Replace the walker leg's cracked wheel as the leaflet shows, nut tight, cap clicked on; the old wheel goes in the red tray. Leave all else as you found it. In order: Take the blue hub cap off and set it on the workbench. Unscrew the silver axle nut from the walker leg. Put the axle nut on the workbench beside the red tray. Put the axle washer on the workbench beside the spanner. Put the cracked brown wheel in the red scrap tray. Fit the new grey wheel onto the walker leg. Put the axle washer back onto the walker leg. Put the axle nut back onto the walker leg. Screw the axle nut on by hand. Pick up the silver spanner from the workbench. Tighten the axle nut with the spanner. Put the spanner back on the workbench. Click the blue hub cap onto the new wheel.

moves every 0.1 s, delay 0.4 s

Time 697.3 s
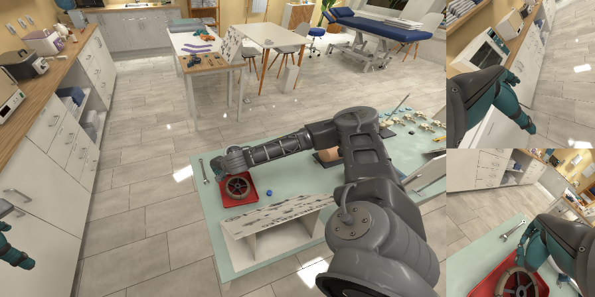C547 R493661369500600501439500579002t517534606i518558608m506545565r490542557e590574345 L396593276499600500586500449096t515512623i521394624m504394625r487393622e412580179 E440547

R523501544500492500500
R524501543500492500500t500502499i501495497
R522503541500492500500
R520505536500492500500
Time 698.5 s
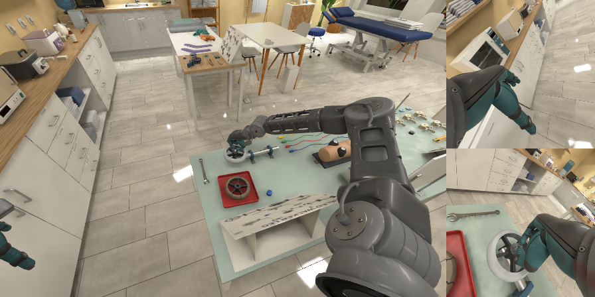C547 R513663407500600501422499562002t518533607i519557607m506545565r490542557e593569344 L396593276499600500586500449096t515512623i521394624m504394625r487393622e412580179 E440547

R498501500
R499503500
R500500500
hold
hold
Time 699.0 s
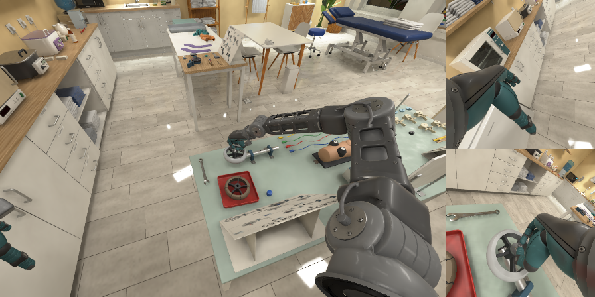C547 R513663407500600501422499562002t518533607i519557607m506545565r490542557e592569344 L396593276499600500586500449096t515512623i521394624m504394625r487393622e412580179 E440547

hold
hold
hold
R499500500t500505498
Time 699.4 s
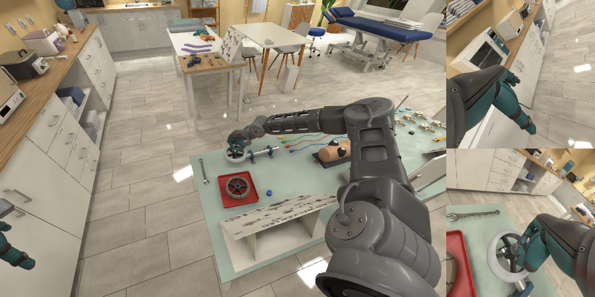C547 R513663407500600501422499562002t518533607i519557607m506545565r490542557e592569344 L396593276499600500586500449096t515512623i521394624m504394625r487393622e412580179 E440547

R499501500t500508496i501493496
Rt501509495i502492495m500500499
Rt501509495r500501499
Rm500500498
R500502500
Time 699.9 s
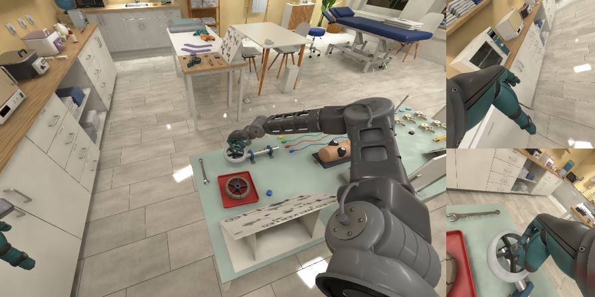C547 R513663407500600501422499562002t517533607i519557607m506545565r490542557e592569344 L396593276499600500586500449096t515512623i521394624m504394625r487393622e412580179 E440547

Rr500500499
hold
R500502499499500500500
hold
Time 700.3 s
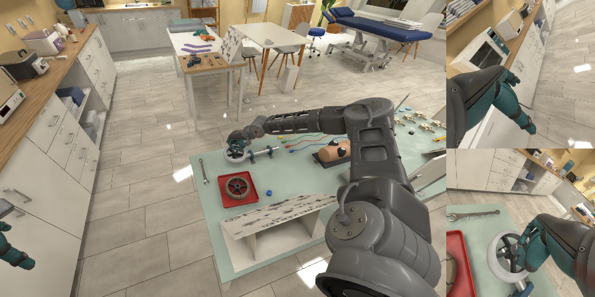C547 R513663407500600501422499562002t517534606i520557607m506545563r490543556e592570344 L396593276499600500586500449096t515512623i521394624m504394625r487393622e412580179 E440547

R499500500
R499499499
R500500499
hold
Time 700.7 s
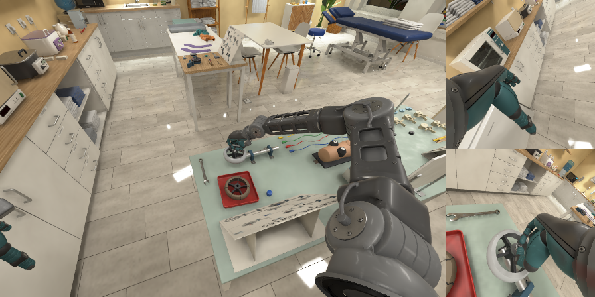C547 R513663407500600500422500562002t518534606i520557607m506545563r490543556e592570344 L396593276499600500586500449096t515512623i521394624m504394625r487393622e412580179 E440547

R501502500
hold
hold
R500502500
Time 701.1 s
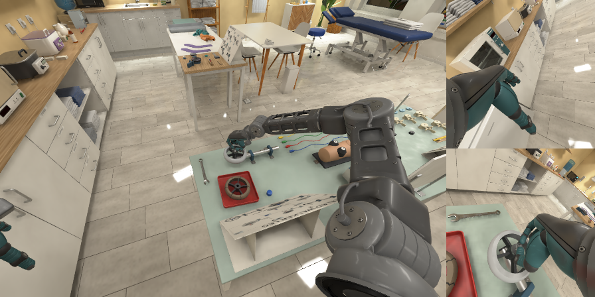C547 R513663407500600500422500562002t518534607i520557607m506545563r490543556e592569344 L396593276499600500586500449096t515512623i521394624m504394625r487393622e412580179 E440547

R501501501
R502500501
R500500500
R499500499
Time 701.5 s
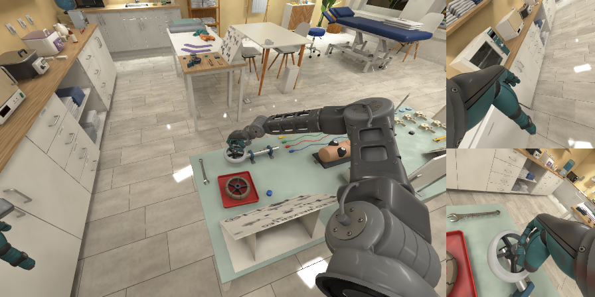C547 R513663407500600500422500562002t518534606i520557607m506545563r490543556e592569344 L396593276499600500586500449096t515512623i521394624m504394625r487393622e412580179 E440547

R499501499
R500502500
hold
R499503499
